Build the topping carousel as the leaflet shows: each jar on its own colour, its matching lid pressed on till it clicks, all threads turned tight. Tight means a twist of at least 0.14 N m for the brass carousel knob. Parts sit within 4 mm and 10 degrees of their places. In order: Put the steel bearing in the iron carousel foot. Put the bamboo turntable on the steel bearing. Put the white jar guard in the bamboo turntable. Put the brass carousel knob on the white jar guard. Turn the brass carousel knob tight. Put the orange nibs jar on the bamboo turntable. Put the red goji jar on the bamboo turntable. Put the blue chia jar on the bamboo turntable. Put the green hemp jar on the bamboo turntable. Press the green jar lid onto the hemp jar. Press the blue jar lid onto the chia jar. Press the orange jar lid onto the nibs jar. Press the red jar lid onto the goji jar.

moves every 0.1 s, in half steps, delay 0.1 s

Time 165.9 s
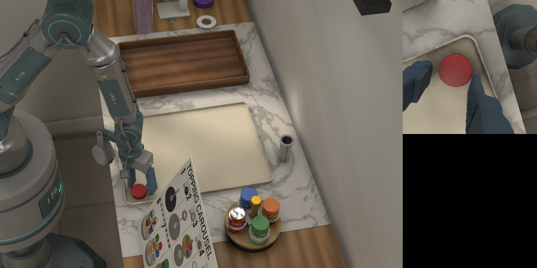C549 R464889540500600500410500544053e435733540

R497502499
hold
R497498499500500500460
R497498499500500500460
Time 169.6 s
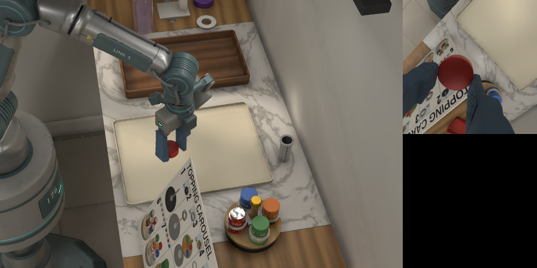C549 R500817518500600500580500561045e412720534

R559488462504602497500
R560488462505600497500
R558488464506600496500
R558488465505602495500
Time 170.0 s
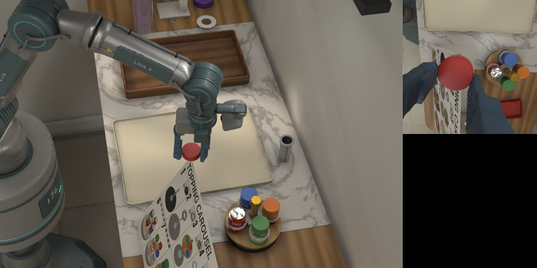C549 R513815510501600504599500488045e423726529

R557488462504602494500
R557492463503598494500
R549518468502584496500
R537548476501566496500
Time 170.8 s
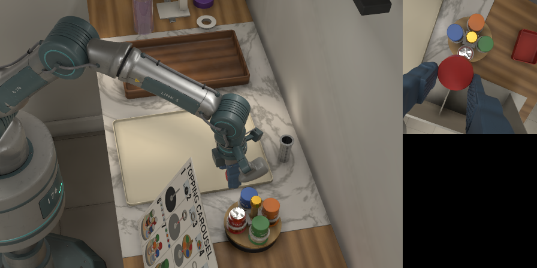C549 R533827498510599503532500405045e438738522

R500568500500504500500
R500566500
R498562501
R498558501501502498500
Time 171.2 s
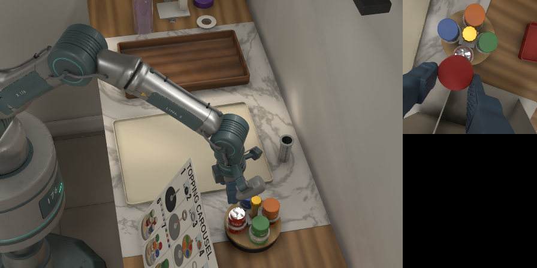C549 R534844497510599503528500404045e443743520

R498556501
R498554501
R498542501
R498528501
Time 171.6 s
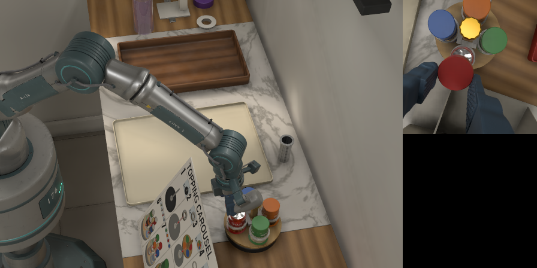C549 R534856497511599503527500404045e446747519

R498512501
hold
hold
hold
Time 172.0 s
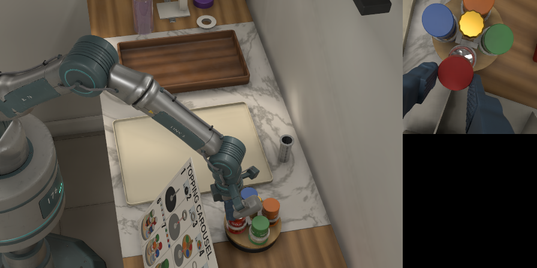C549 R534860497511599503527500404045e447748519

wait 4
R503510503
R510522503
R512524503
R507516504
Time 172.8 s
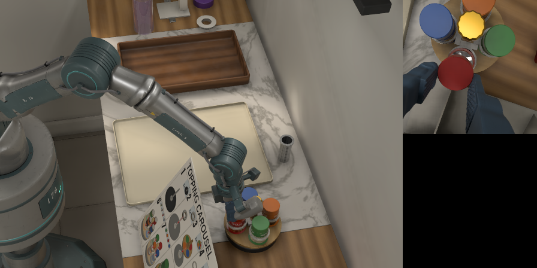C549 R535862498511599503527500404045e449750518

R501508502
R499502502
R502500501
R506498502
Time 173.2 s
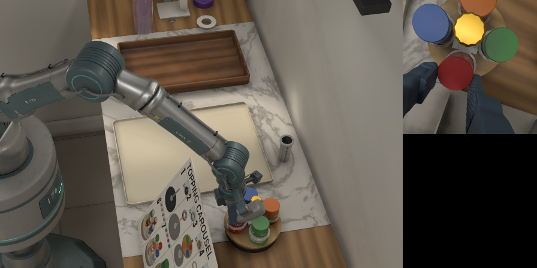C549 R536865498511599503527500404045e451752518

R504498501498500506500
R498500501495500511500
R498502501496500513500
R498504501496500513500
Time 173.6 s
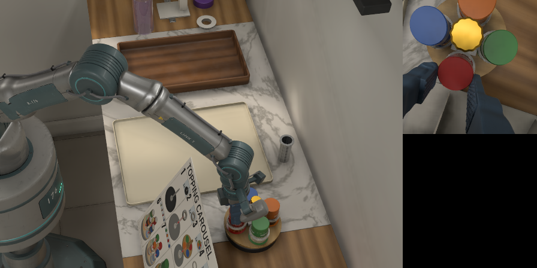C549 R537866498507600501527499404045e453755519

R496514501497500510500
R496522501
R496524501
R496530501
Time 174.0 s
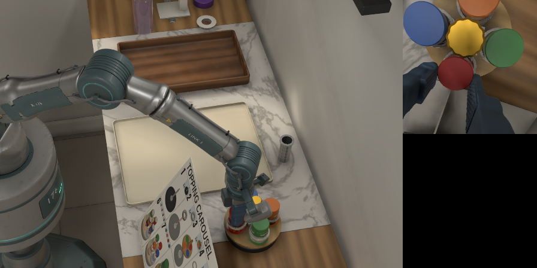C549 R537868498500600500527500404045e456759519

R496532501
hold
hold
R496528501
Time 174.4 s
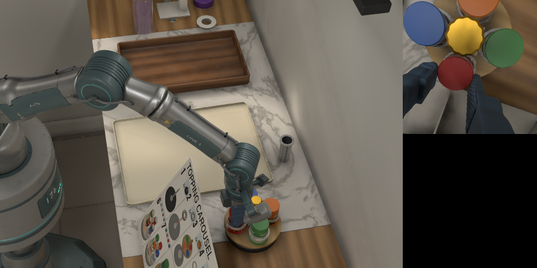C549 R537868498501600501528501404045e456760518

R496514501
R496496501
R496482501
R496472501
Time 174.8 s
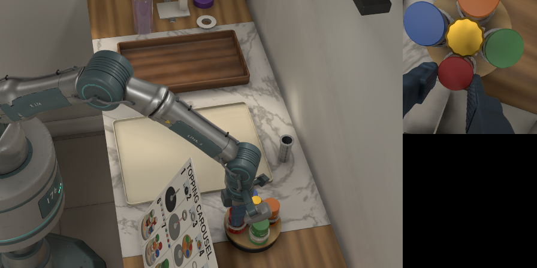C549 R537868498500600501528501404045e456759519

R493474502
hold
hold
hold
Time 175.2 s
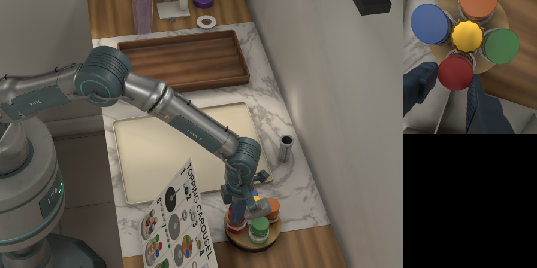C549 R537864498500600499527500404045e454757520

R500504500
R498512499
R498514501
R498510501500500500510
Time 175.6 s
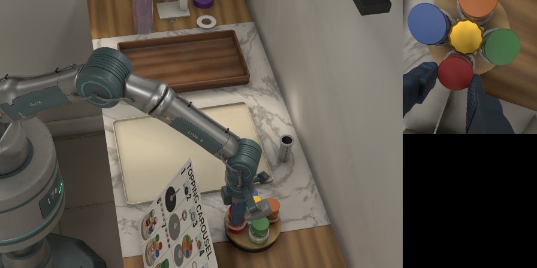C549 R537867498500600500527500404045e455758519

R498504501500500500509
hold
hold
hold
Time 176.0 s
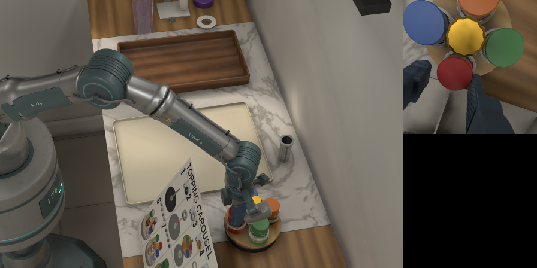C549 R537868498500600500527500404054e456758519

hold
R499482498
R499462496
R499436498
R496420499500500500526
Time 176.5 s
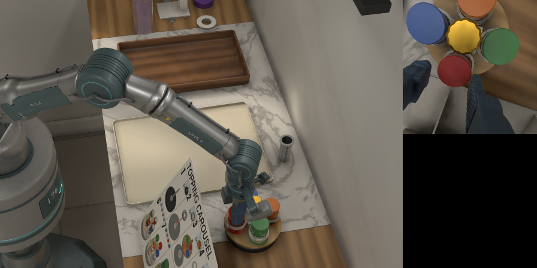C549 R537863497500600500527500404054e454756519

R488412499
R480414496
R473428492
R471444492
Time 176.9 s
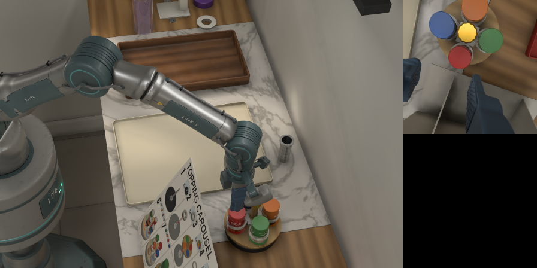C549 R535846497500600500528500404078e449749520

R474462495
R482476497
R490488499
R496496501
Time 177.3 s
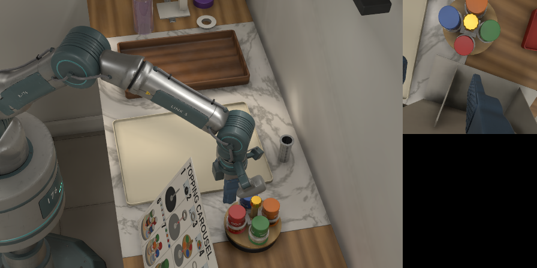C549 R530838495500600500527500404080e443743521

hold
hold
hold
hold
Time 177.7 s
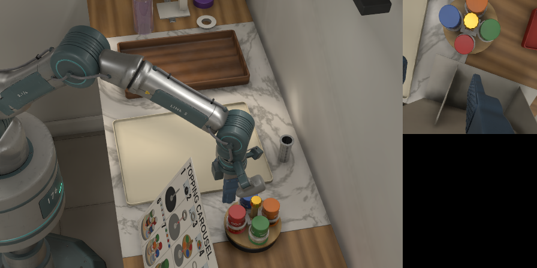C549 R530837495500600500527500404080e443743521

hold
hold
hold
hold
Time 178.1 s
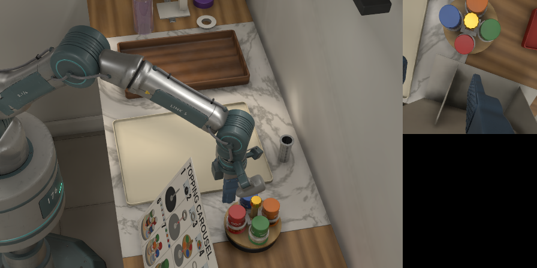C549 R530837495500600500527500404080e443743521

hold
hold
hold
hold
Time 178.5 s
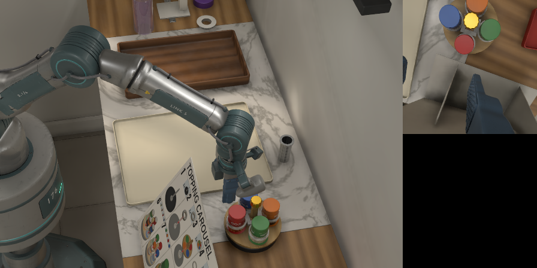C549 R530837495500600500527500404080e443743521

done
